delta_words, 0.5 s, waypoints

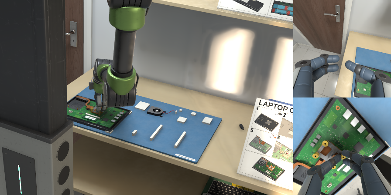R -144 954 1647, 2 100 -5, 38 -5 -92, 2, tips 0 -11 145, 12 8 147, -12 8 146. L -411 702 1785, 16 68 71, 97 2 -24, 12, tips 0 15 129, 12 -14 130, -12 -14 131. Base. Camera 1854, 3 47 88, 100 -7 0

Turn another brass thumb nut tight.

R up 3 near 2 ccw 54 open 7t500497499i500504500m500504500 L right 0t500499500i500500500m500501500 B500500500
